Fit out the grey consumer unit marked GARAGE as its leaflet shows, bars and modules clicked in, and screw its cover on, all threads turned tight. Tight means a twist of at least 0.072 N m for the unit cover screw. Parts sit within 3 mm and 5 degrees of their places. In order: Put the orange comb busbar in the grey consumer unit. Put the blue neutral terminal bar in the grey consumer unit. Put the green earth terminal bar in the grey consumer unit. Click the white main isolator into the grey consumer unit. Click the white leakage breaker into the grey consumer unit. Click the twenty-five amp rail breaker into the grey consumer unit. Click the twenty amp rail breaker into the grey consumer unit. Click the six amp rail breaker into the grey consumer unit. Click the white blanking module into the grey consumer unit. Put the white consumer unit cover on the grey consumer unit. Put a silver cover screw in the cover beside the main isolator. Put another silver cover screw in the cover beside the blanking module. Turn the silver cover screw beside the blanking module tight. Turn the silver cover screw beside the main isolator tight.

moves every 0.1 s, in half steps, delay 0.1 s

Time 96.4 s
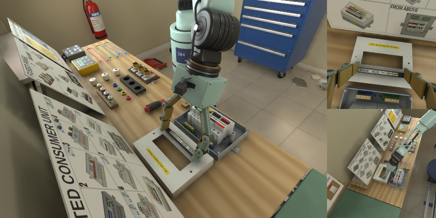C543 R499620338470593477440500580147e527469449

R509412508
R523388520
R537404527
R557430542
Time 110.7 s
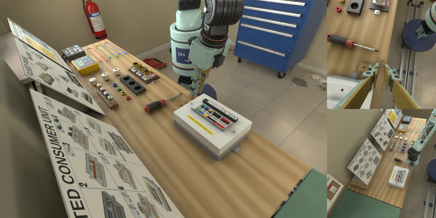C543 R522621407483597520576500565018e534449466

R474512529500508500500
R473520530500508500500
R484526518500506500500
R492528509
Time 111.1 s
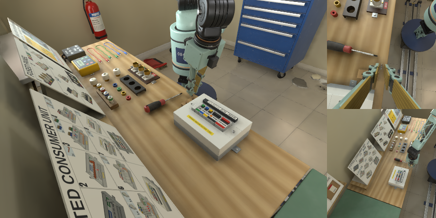C543 R518624411484597520579500562018e531449467

R497522503
R500512500
hold
hold
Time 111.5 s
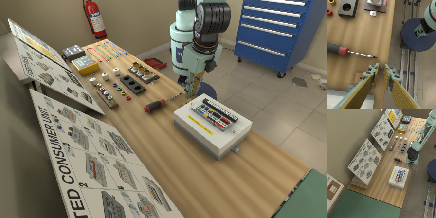C543 R517628412485597521580500560018e530451465

R500502500500500500491
R500502500500500500491
R500502500500500500491
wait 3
R500502500500500500485
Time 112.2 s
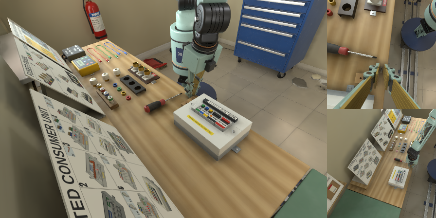C543 R517628412485597520580500560009e530451465

R500502500
hold
hold
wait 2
R479478515500476500500
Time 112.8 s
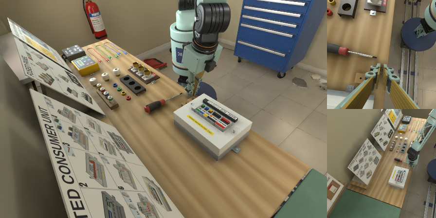C543 R517628412485597520580500560008e530451465

R457458532500452500500
R436460551499432498500
R427484556500420500500
R427506556503414503500
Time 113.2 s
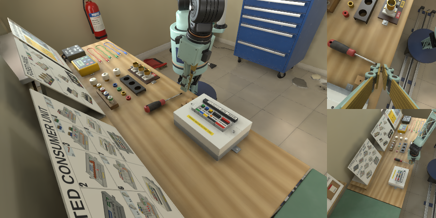C543 R509622418480597514557500582008e528443474

R440518546501422504500
R463530527500450503500
R486532511501478502500
R498522501
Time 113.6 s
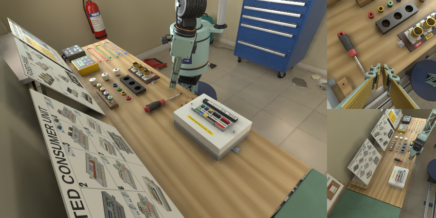C543 R496625428476597501508501600008e522438480

hold
hold
hold
hold
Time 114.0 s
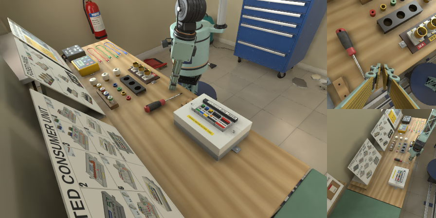C543 R496628428475597502505500600008e522440478

R500500500500500500510
R500500500500500500509
hold
hold
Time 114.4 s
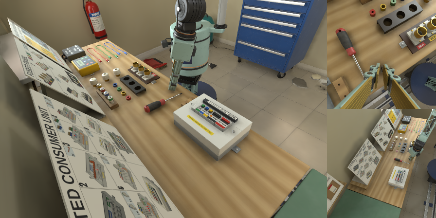C543 R496628428475597502505500600017e522440478

hold
hold
hold
hold
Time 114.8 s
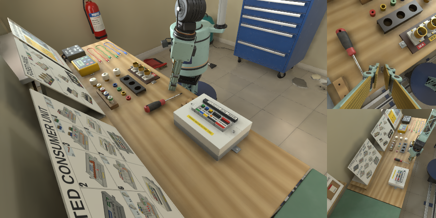C543 R496628428475597502505500600017e522440478

R497488500494536499500
R494476499490574500500
R493478501487594500500
R491490502487596500500
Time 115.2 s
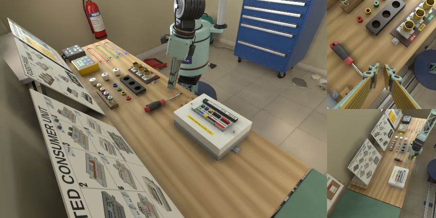C543 R495624428477597506548506588017e521439479

R491494502490596500500
R493496501490596500500
R493496501490598500500
R491496502488598502500
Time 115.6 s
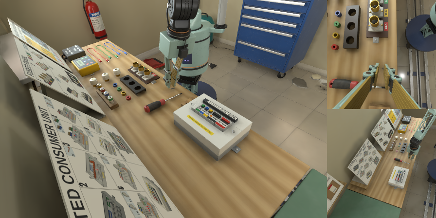C543 R494623429483598513594512533017e517440478

R492496499487596500500
R493498501487596500500
R491498502486594501500
R494496499483594501500
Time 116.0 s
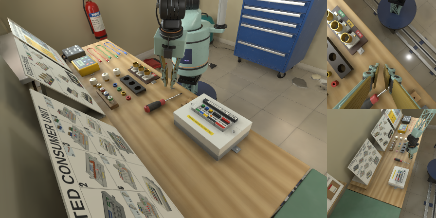C543 R492623428491599513595513470017e512440479

R493496501483594501500
R493500501486592501500
R493502501489592499500
R493504501487592497500
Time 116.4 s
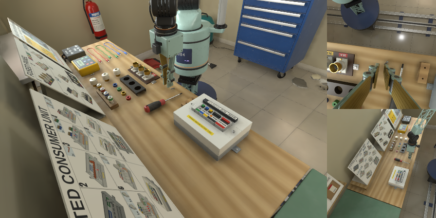C543 R491623429496600506553507415017e509437483

R493512501490586498500
R494520499492572496500
R496518498496542498500
R498506501497514500500
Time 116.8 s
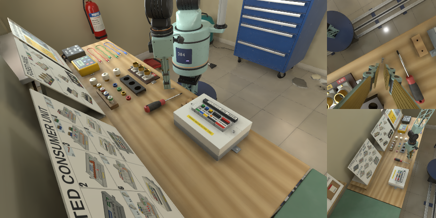C543 R489626429500600501497501400017e505437484

hold
hold
R528502500
R554506497500496500500
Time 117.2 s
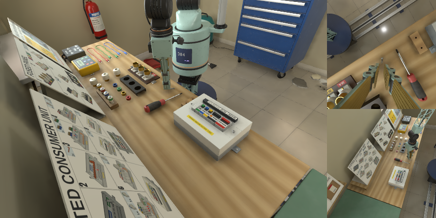C543 R491626429500600500495500400017e506438484

R559516496
R543524499
R522518502502498499500
hold
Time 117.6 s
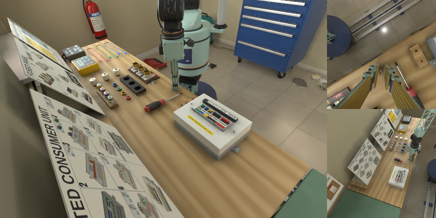C543 R500629428499600500497500400017e511439481

R502506499500500497483
hold
R500506500500500500500
hold
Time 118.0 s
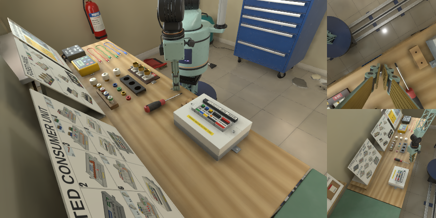C543 R501629428500600500497500400008e511439480

hold
hold
hold
hold
R502476490498504491500
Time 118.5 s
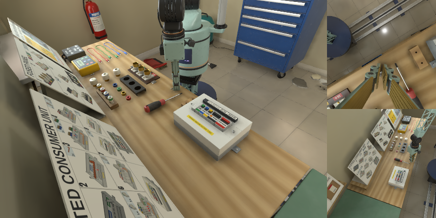C543 R501629428500600500497500400007e511439480

R505450478495508481500
R506450469492510471500
R507472461488512466500
R506484457485512463500
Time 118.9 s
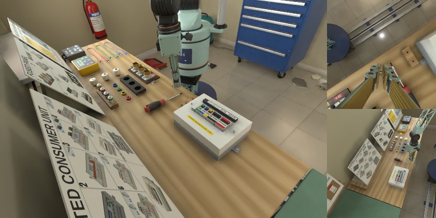C543 R502622425510599497492498400007e508436485

R508482455484514461500
R508478450483516457500
R510476443481518451500
R510474436477520446500
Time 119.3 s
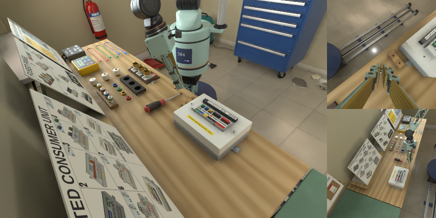C543 R504618415534593486481493402007e496439485

R514470425474524436500
R515466416471526429500
R511464412468528425500
R511464414468528425500
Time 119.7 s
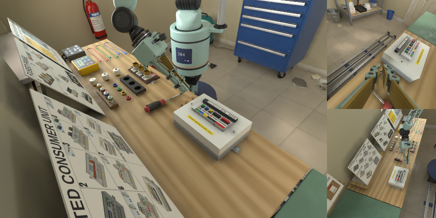C543 R508613400564569467462491408007e479450478

R508470421470528431500
R506488434474524442500
R504502451479520455500
R501506473487512472500
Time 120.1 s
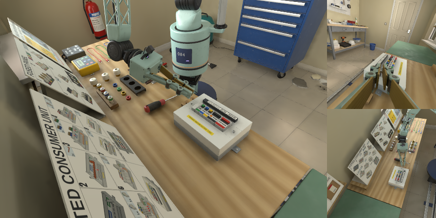C543 R510607384579529446444497417007e464472465

R499502493494506489500
hold
hold
hold
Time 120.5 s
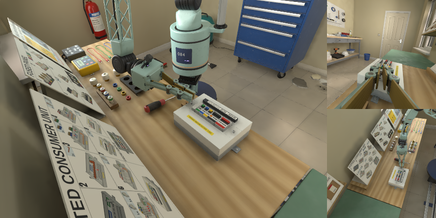C543 R510608381578516440439500421007e461481460

R499502498
R499506498
R500510500
R500510500
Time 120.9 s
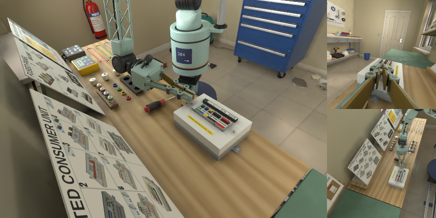C543 R510609381578516440439500421007e461482459

R500510500
R500510500
R500510500
R500508500
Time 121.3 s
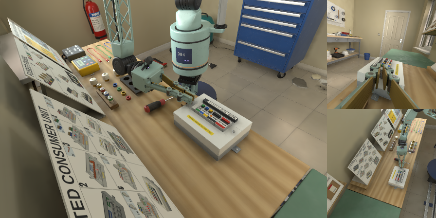C543 R510610381578516440439500421007e460483459

hold
R500502500
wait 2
R500500500500500500510
R500500500500500500507
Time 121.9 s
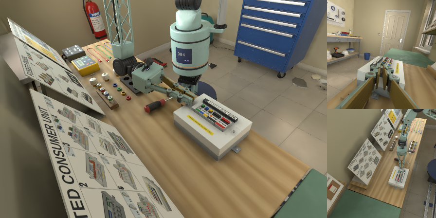C543 R510612381578516440439500421007e460484458

hold
hold
hold
hold
R500484500476482524500
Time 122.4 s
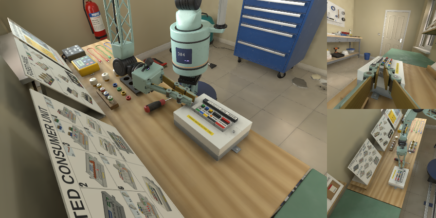C543 R510612381578516440439500421015e460484458

R500472500453464550500
R500472500445454562500
R502482499442450562500
R502488499439446562500
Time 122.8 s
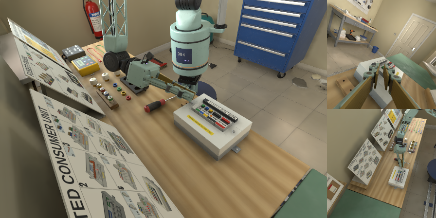C543 R510607381585529457476449417015e464475462

R502488499441444560500
R502490499441444558500
R502490499441442555500
R502492499443438554500
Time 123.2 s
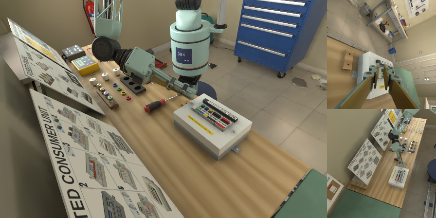C543 R511605381583550475534420451015e473467464

R502490499445436552500
R502490499448432550500
R502490499449430549500
R502494496452426546500
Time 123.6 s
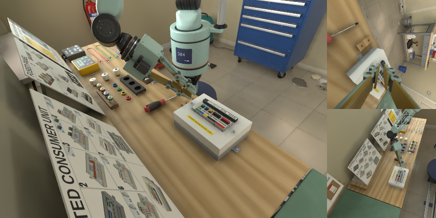C543 R511603380572569488569428503015e481461466

R503496495454422545500
R505500493457420542500
R506500495461418541500
R503506495465416539500
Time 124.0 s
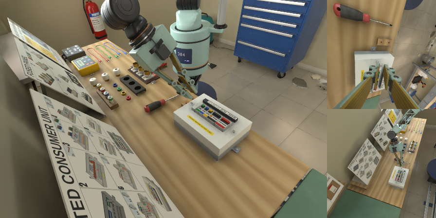C543 R511602379552586497566462565015e493454467

R503508495469414538500
R503510497472412535500
R504512499475410536500
R502514499479408535500
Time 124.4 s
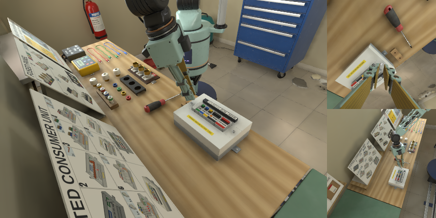C543 R511604378525597502508496600015e509450468

R503514497484408534500
R503520497488414530500
R503526500492424525500
R501520502495454517500
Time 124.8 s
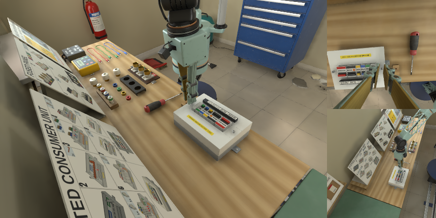C543 R512607377505600501452502588015e517449468

hold
hold
hold
hold
hold
